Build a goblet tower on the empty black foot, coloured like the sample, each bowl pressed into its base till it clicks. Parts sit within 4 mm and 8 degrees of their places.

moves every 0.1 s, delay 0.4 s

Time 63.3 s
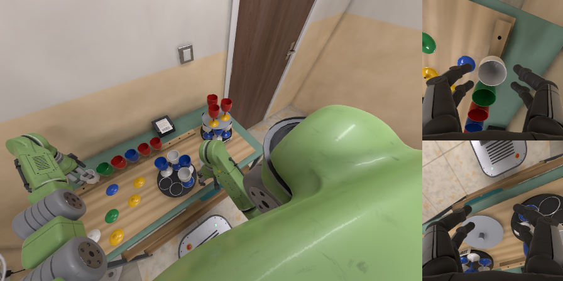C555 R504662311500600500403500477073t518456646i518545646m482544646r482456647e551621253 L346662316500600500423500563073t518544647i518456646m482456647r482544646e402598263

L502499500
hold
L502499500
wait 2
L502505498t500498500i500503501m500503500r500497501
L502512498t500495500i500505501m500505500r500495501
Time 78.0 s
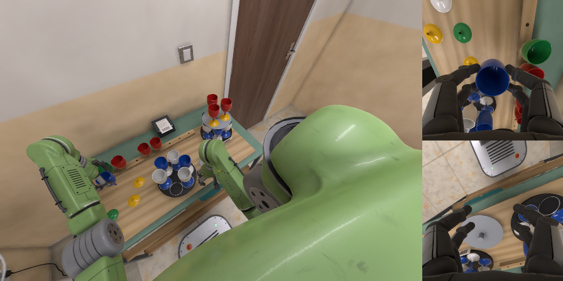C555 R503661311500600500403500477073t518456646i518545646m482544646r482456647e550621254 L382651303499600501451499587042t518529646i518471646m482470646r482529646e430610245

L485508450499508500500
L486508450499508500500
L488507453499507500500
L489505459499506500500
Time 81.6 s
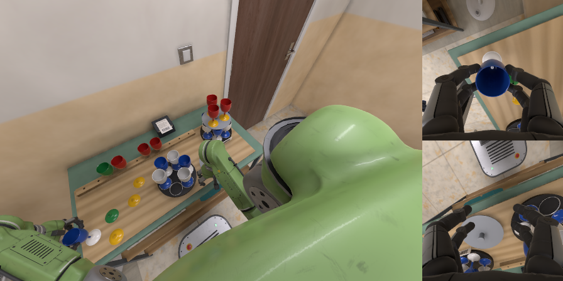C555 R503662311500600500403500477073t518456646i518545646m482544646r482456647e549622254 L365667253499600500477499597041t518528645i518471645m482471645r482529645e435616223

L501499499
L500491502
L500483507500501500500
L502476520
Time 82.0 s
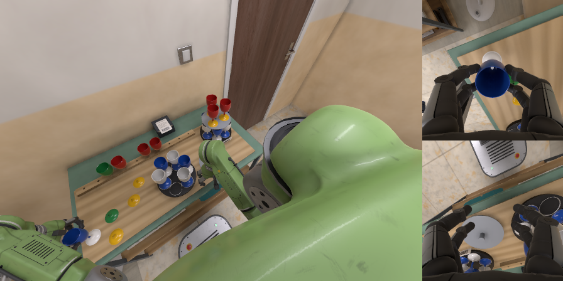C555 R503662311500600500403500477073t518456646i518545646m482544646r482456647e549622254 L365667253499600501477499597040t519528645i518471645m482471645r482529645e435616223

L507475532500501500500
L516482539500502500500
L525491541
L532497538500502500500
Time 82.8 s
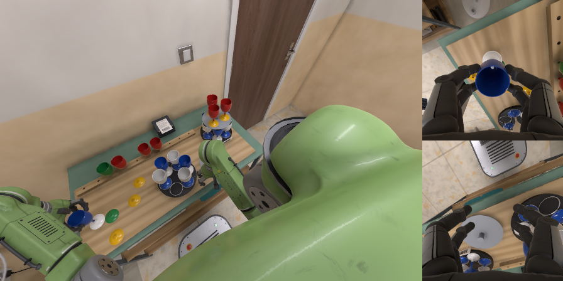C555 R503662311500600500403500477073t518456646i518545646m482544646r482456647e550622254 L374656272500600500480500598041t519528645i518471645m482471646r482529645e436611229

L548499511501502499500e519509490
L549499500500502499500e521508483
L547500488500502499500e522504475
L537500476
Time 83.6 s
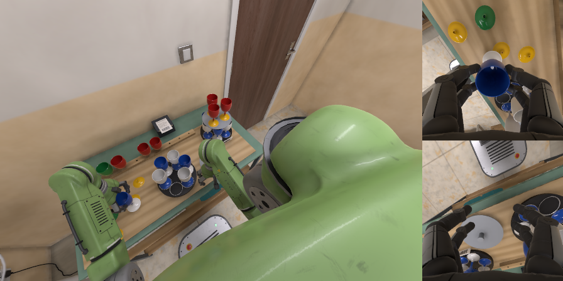C555 R503661311500600500403500477073t518456646i518545646m482544646r482456647e550621254 L411654284499600500485500599041t519528645i518471645m482471646r482529645e451614221

hold
L499500500499501500500
hold
hold
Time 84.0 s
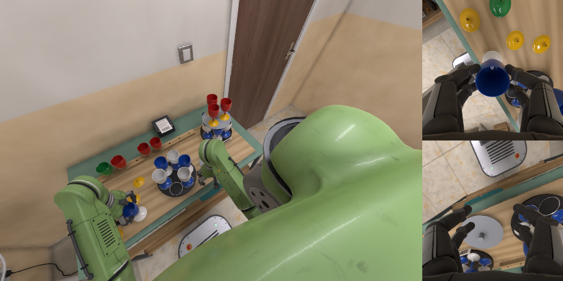C555 R503661311500600500403500477073t518456646i518545646m482544646r482456647e550621255 L418654274500600501486499599041t519528645i518471645m482471646r482529645e457615212

hold
hold
hold
L500501499
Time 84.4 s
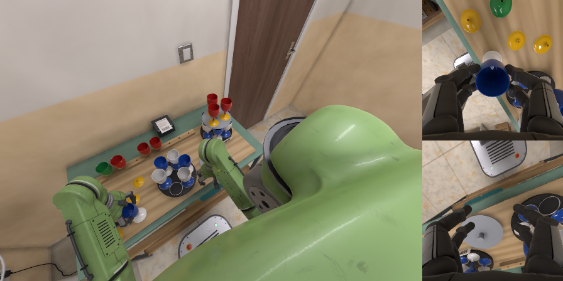C555 R503660311500600500403500477073t518456646i518545646m482544646r482456647e550621254 L418654274500600500487500599041t519528645i518471645m482471646r482529645e457615211

hold
L500500500
hold
hold
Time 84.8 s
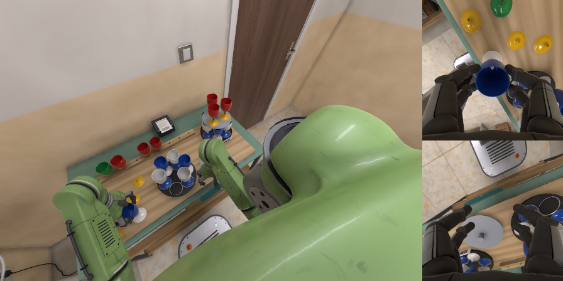C555 R503660311500600500403500477073t518456646i518545646m482544646r482456647e550621254 L418654274500600500487500599041t519528645i518471645m482471646r482529645e457615212

B500499500
B500491500
B500478500
B500464500
B501455500
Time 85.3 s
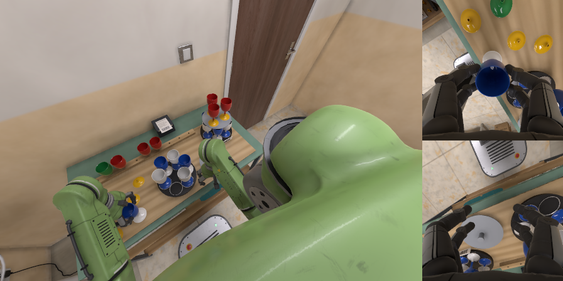C555 R503660311500600500403500477073t518456646i518545646m482544646r482456647e550621254 L418654274500600500487500599041t519528645i518471645m482471646r482529645e457615212

B501452500
B500456500
B500466500
B500480500
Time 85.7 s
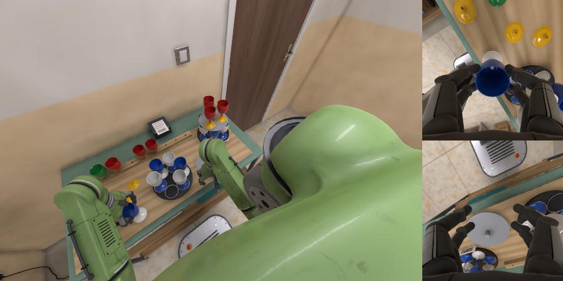C555 R505660312500600501403501477073t518456646i518545646m482544646r482456647e552621256 L420654275500600500487500599041t519528645i518471645m482471646r482529645e459615213

L493501494501500499500
hold
hold
hold
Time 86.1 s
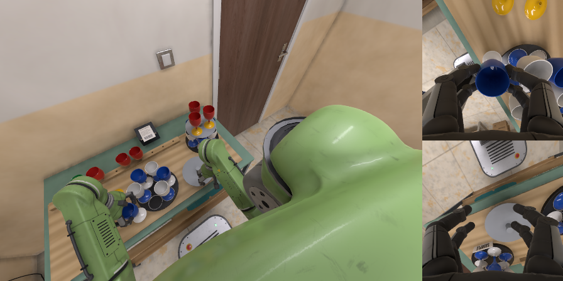C555 R502661310499600500403499477073t518456646i518545646m482544646r482456647e547621252 L417654273499600499487501599041t519528645i518471645m482471646r482529645e454615209

hold
hold
hold
hold
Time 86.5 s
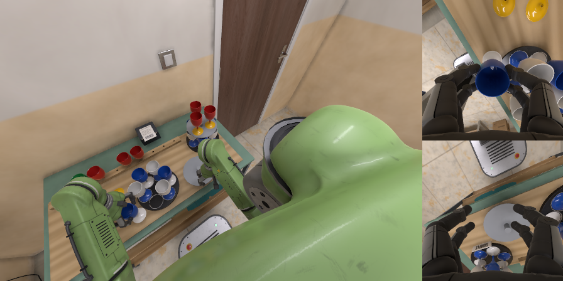C555 R504660311500600501403501477073t518456646i518545646m482544646r482456647e552621256 L419654274501600500487500599041t519528645i518471645m482471646r482529645e458615213

hold
hold
hold
hold
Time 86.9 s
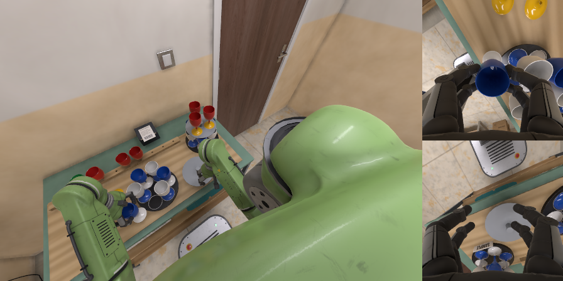C555 R503661311500600500403500477073t518456646i518545646m482544646r482456647e549621254 L418654274500600500487500599041t519528645i518471645m482471646r482529645e456615211

hold
L504499503
L508499506
L519497512500501500500
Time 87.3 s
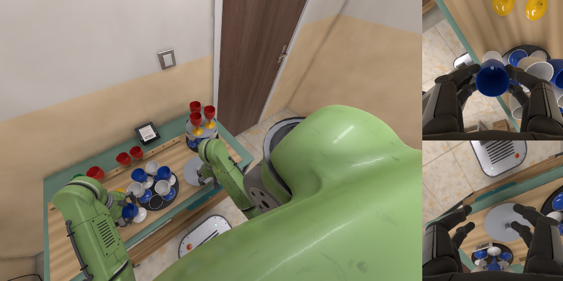C555 R503660311500600500403500477073t518456646i518545646m482544646r482456647e550621255 L418654274500600500487500599041t519528645i518471645m482471646r482529645e457615212

L529496520500502500500
L527496527500502500500
L520498531
L510502523501501500500
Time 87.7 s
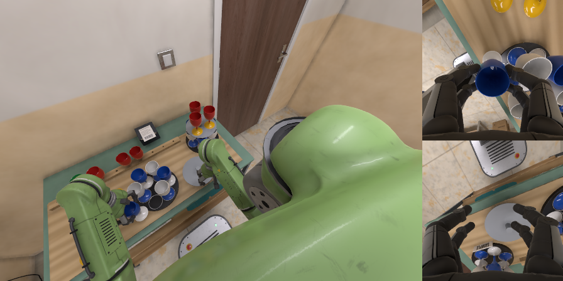C555 R503660311500600500403500477073t518456646i518545646m482544646r482456647e550621254 L422654277500600500487500599041t519528645i518471645m482471646r482529645e456615212

L503506512
L500507504
L499505500
hold
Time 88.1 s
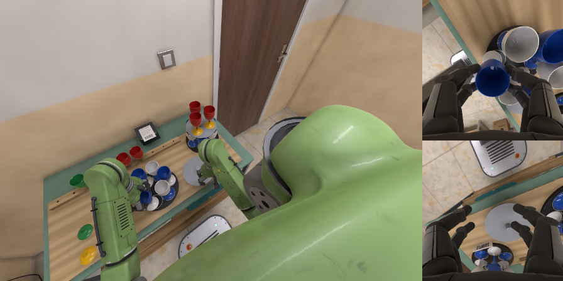C555 R503660311500600500403500477073t518456646i518545646m482544646r482456647e550621254 L431653288499600500489500599041t519528645i518471645m482471646r482529645e454615218

hold
hold
hold
L501505500e500499500
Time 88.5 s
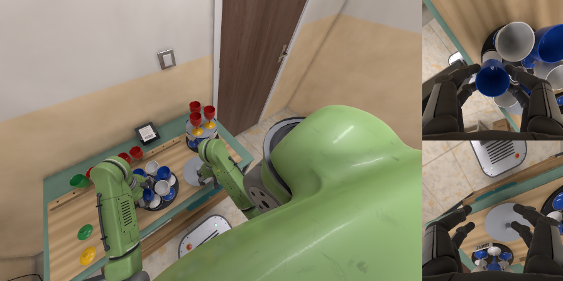C555 R503660311500600500403500477073t518456646i518545646m482544646r482456647e550621254 L431656290500600500490500599041t519528645i518471645m482471646r482529645e453617220

L501510501e500500499
L501510500500500499500
L500508500
L500507500500500500500
L500506499
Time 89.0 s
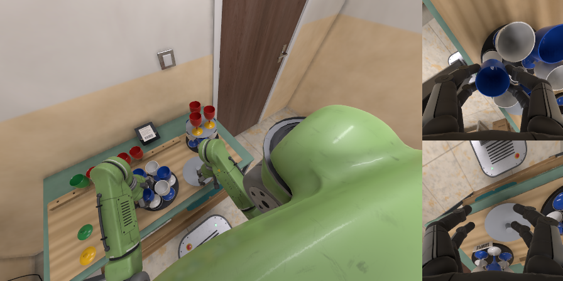C555 R503661311500600500403500477073t518456646i518545646m482544646r482456647e550621254 L431656290499600500490500599041t519528645i518471645m482471646r482529645e453617219

L501505499
L501506499
L500504500
hold
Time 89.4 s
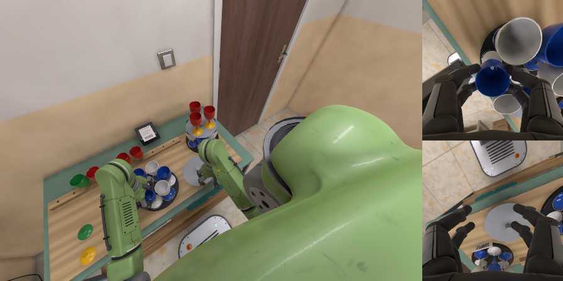C555 R503661311500600500403500477073t518456646i518545646m482544646r482456647e550621254 L431661290500600500490500599041t519528645i518471645m482471646r482529645e453619219

hold
hold
Rt500506500i500494500m500494500r500505499 L500502499t500494499i500510498m500510498r500490498
Rt500512500i500488500m500489500r500511499 L500501499t500501500i500501500m500501500r500499500
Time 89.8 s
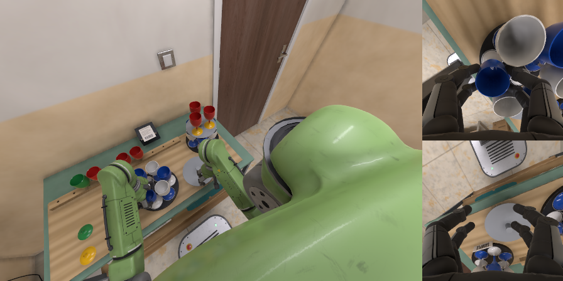C555 R503661311500600500403500477073t518456646i518545646m482544646r482456647e550621254 L431662290500600500490500600041t519528645i518471645m482471646r482529645e453620219

Rt500512500i500488500m500488500r500512500 Li500499500m500499500r500501500
Rt500512500i500488500m500488500r500512500 Lt500501500i500499500m500499500r500501500
Rt500511500i500488500m500488500r500512500 Lt500502500i500499500m500498500r500502500
R500500500t500511500i500488500m500488500r500512500 L500499500t500502500i500498500m500498500r500502500
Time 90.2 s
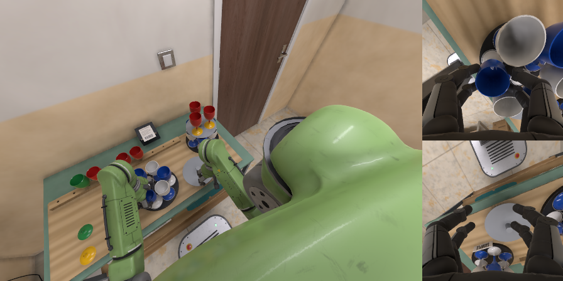C555 R503661311500600500403500477063t518461646i518540646m482539646r482460646e550621254 L431662290500600500490500599042t519529646i518470645m482470646r482530645e453620219

R498501502t500502500i500496500m500497500r500503500 L500493500t500510500i500491500m500492500r500509500
R494504506t500508498i500488497m500488497r500512497 L500485498t499515501i500486501m500486501r500515501
R486509516t500503500i500497500m500497500r500503500 L501477493t499512501i500489501m500489501r500511501
R479515525t500505499i500493498m500493498r500507498 L502473486t500505501i500494501m500495501r500505501
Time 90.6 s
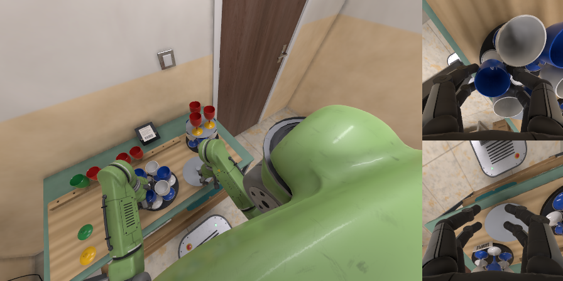C555 R503661311500600500403500477034t518476646i518526646m482525646r482474646e550621254 L431662290500600500490500599048t519531646i518468646m482467646r482533645e453620219

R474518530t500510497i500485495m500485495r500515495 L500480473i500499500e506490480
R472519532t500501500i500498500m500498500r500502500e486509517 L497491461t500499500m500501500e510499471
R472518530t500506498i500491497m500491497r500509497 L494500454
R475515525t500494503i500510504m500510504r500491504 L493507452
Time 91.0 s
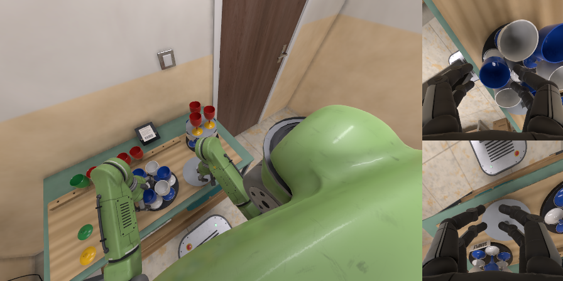C555 R497665318500600500403500477022t518481646i518519645m482518645r482481645e544625261 L432653287500600500490500600073t518545647i518456647m482455647r482544646e454614217

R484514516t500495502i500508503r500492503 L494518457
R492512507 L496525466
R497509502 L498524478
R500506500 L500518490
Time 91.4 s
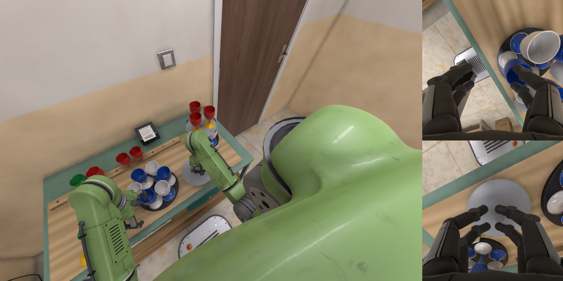C555 R486673331501600500403501477009t518486644i518511643m482511643r482489643e534627274 L430652269500600501490499599072t518544647i518456647m482456647r482544647e461614202

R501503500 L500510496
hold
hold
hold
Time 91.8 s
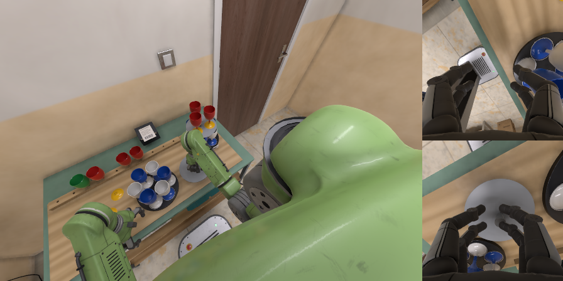C555 R484677333500600500403500477023t518480646i518520647m482520647r482480646e532629275 L428661259500600500490500600072t518544647i518456647m482456647r482544647e467619195

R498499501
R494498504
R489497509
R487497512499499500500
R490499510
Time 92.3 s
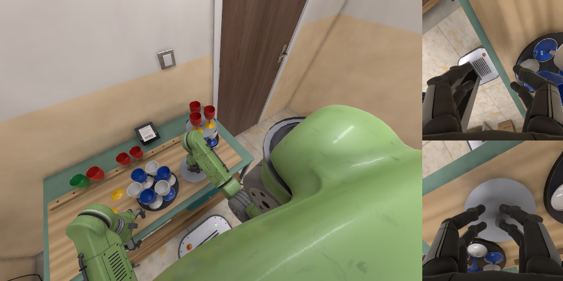C555 R484677333500600500403500477023t518480646i518520647m482520647r482480646e532629275 L428662258500600500490500599072t518544647i518456647m482456647r482544647e467620195

R494501505
R498502501
R500502499
R501501499
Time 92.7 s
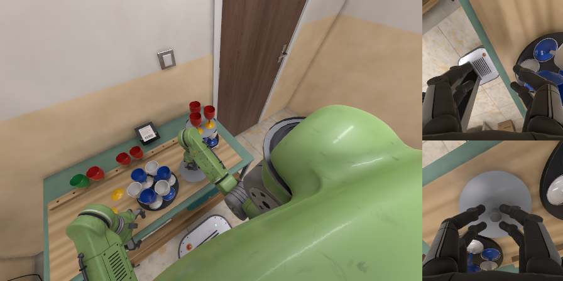C555 R479676337500600500403500477023t518480646i518520647m482520647r482480646e529629280 L428662258500600500490500599072t518544647i518456647m482456647r482544647e467620195

Re501509500
hold
hold
R501508500t500502500i500497500m500497500r500503500
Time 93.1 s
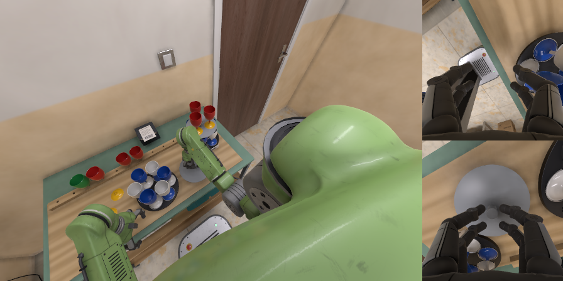C555 R478677338500600499403500477023t518480646i518520647m482520647r482480646e527629281 L428662258500600500490500599072t518544647i518456647m482456647r482544647e467620195

R502515500501500500500t500505500i500495500m500495500r500505500
R501515500i500495500m500495500
R500512499t500505500i500495500m500495500r500505500
Rt500505500i500495500m500495500r500505500
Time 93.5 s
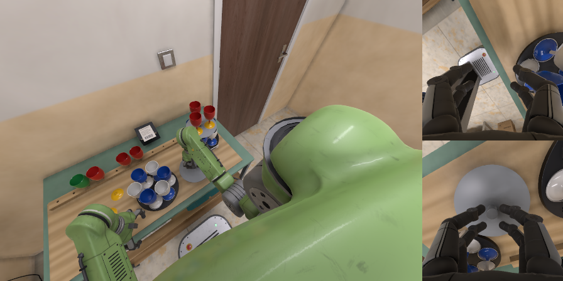C555 R478678338500600500403500476023t518480646i518520647m482520647r482480646e527630281 L428662258500600500490500599072t518544647i518456647m482456647r482544647e467620195

R501501499i500495500m500495500r500505500
Rt500505500i500495500m500495500r500505500
Rt500505500i500495500m500495500r500505500
Ri500495500m500495500r500505500
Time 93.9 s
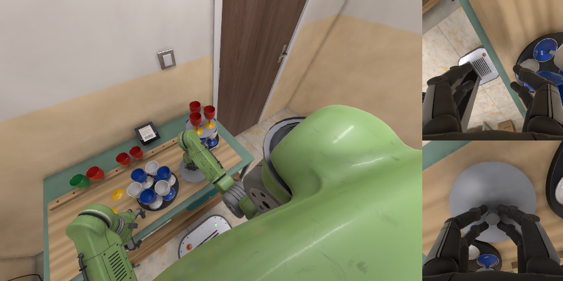C555 R478684338500600500403500477012t518486646i518514647m482514647r482486647e528632280 L428662258500600500490500599072t518544647i518456647m482456647r482544647e467619195

Rt500505500i500495500m500494500r500505500
Rt500505498i500492497m500492497r500508497
Rt500520489i500472483m500472483r500528483
Rt500526484i500463474m500463474r500537474
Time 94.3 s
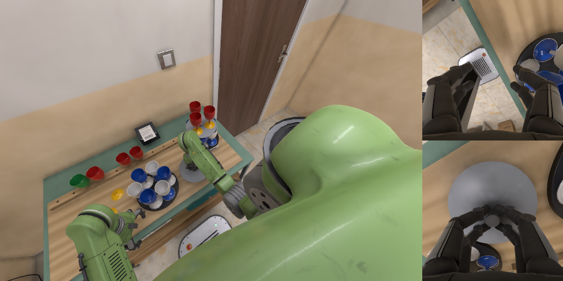C555 R478684338500600500403500477001t518492646i518509647m482509647r482491647e528632280 L428662258500600500490500599072t518544647i518456647m482456647r482544647e467620195

Rt500519489i500472483m500472483r500528483
Rt500531478i500457464m500457464r500543465
Rt500540464i500448442m500448442r500551443
R500499500m500448443
R500492500t500539465i500448443r500551444
R501482500r500550445
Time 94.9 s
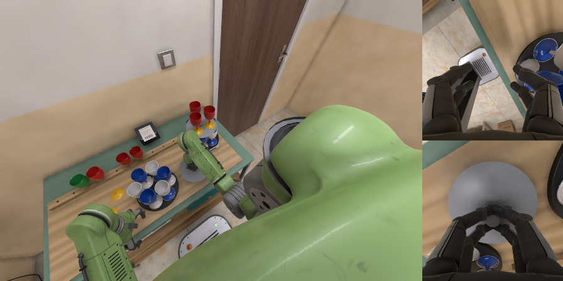C555 R478684338500600500403500477000t518496645i518505646m482505646r482496646e528632280 L428662258500600500490500599072t518544647i518456647m482456647r482544647e467619195

R501469499t500538467
R501459499
R500454499
R500454500
R498455499
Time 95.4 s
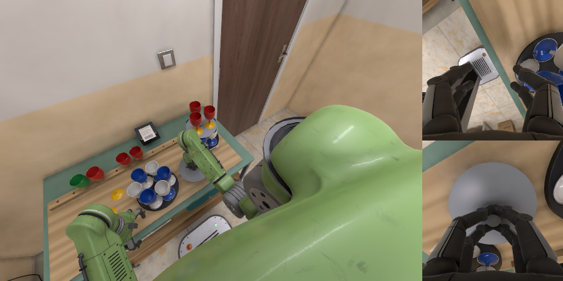C555 R478679338500600500403500476000t519497644i518506646m482505646r482496645e528630281 L428662258500600500490500599072t518544647i518456647m482456647r482544647e467619195

R495455497
R484457490
R471461484
R461474478
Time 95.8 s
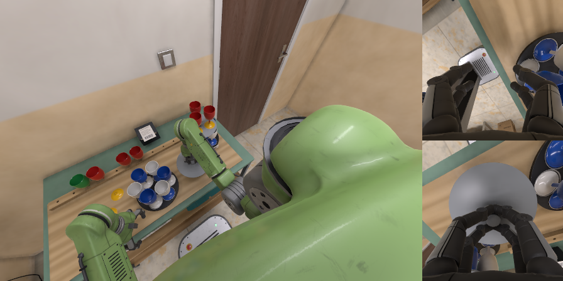C555 R478660338500600501403500477000t519497644i518506646m482505646r482496645e526620283 L428662258500600500490500599072t518544647i518456647m482456647r482544647e467619195

R456488473
R455497471500501501500
R456500470
R456501469
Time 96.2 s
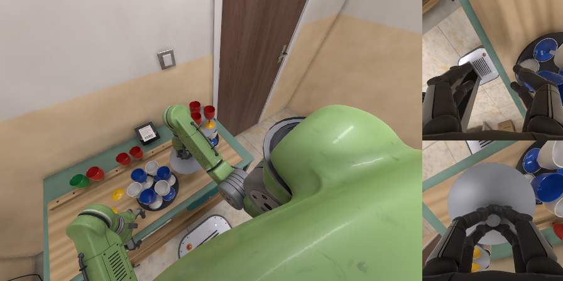C555 R469642333500600501403500477000t519497644i518506646m482505646r482496645e520607285 L428662258500600500490500599072t518544647i518456647m482456647r482544647e467620195

R457502469e474498498
R460501470e475494497
R464501474e478492497
R475502482e485495498
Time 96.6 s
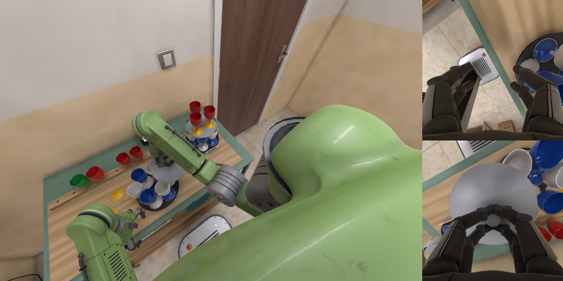C555 R449641320501600501403501477000t519497644i518506646m482505646r482496645e510607285 L428662258500600500490500599072t518544647i518456647m482456647r482544647e467619195

R487503490e493498499 Le500501500
R496503496e497502499
R500502500e501501500 L502499500e500502500
R502501501
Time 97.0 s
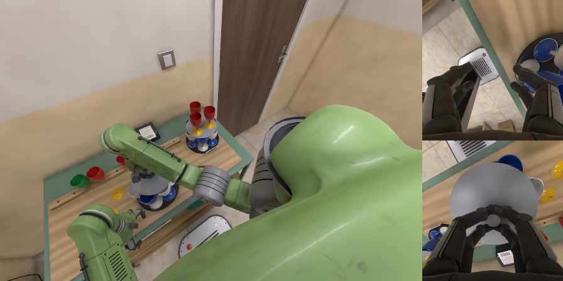C555 R434643310501600501403501477000t519497644i518506646m482505646r482496645e502605284 L428663258500600500490500600072t518544647i518456647m482456647r482544647e467620195

hold
hold
hold
hold
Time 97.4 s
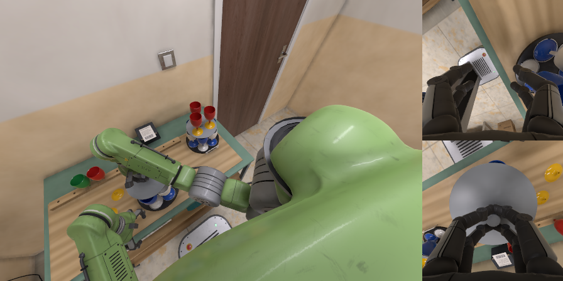C555 R430645307500600500403500477000t519497644i518506646m482505646r482496645e501604283 L428663259500600500490500599072t518544647i518456647m482456647r482544647e467621195

hold
hold
hold
R502504500
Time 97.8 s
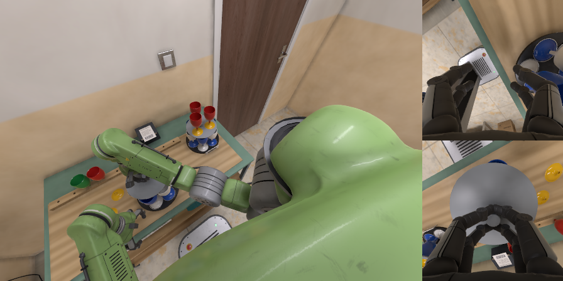C555 R431645307500600500403500477000t519497644i518506646m482505646r482496645e501605283 L428663259500600500490500599072t518544647i518456647m482456647r482544647e467621195

R502510499
R502513499499500500500
R501511499
R501509500
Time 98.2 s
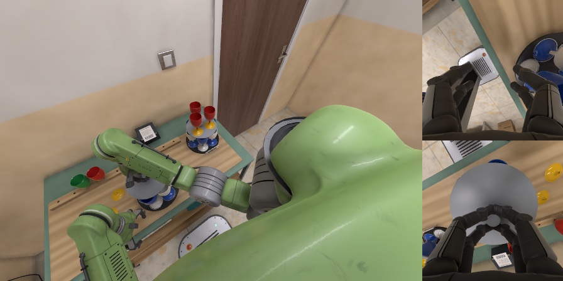C555 R430645307500600500403500477000t519497644i518506646m482505646r482496645e501605283 L428663258500600500490500599072t518544647i518456647m482456647r482544647e467621195

R501506499
R501504499
R501504499
hold
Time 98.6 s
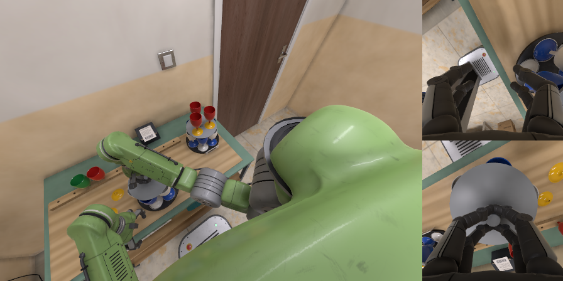C555 R431651307500600499403500477000t519497644i518506646m482505646r482496645e501609283 L428663258500600500490500599072t518544647i518456647m482456647r482544647e467621195

hold
hold
Rt499533473i500451452m500452452r500546454
R501498499t500508493i500476482m500477483r500522484
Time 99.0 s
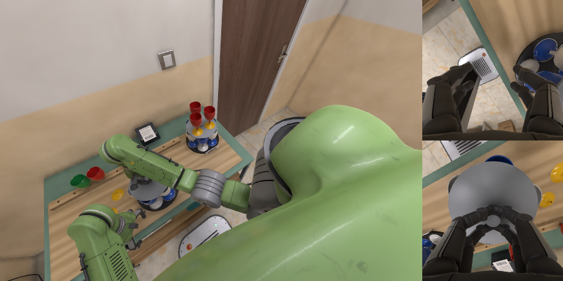C555 R431653307500600500403500477000t519497644i518506646m482505646r482496645e501610283 L428663259500600500490500599072t518544647i518456647m482456647r482544647e467621195

Rt500472503i500517500m500518500r500480501
Rt500460502i500539501m500539501r500460501
hold
R502498500i500530501
R503493500r500489500
R506487500i500504500 L501498500
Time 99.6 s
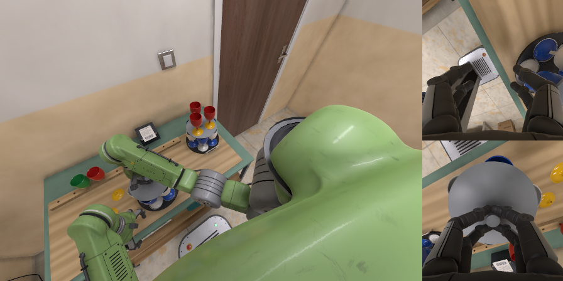C555 R431653307500600500403500477022t519476647i518515645m482516645r482484645e501610283 L428663259500600500490500599072t518544647i518456647m482456647r482544647e467621195

R517479501i500501500 L500490503
R530475501 L498482508
R541484502 L494474522500498500500
R548499502e536509491 L489471536500497500500e488493518
